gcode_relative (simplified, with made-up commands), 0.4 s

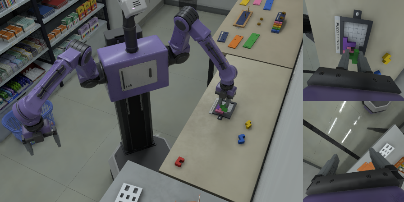R 471 -496 295, 0 0 -100, 0 100 0, 94. L 341 391 68, 1 0 -100, 79 62 0, 27. Base. Camera 1346 -319 1233, -70 21 -69, 34 94 -6

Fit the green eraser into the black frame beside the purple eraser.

T2 G91 G1 X-38.8 Y18.6 Z-13.1 A-0.1 B0.1 C2.3 S22.0
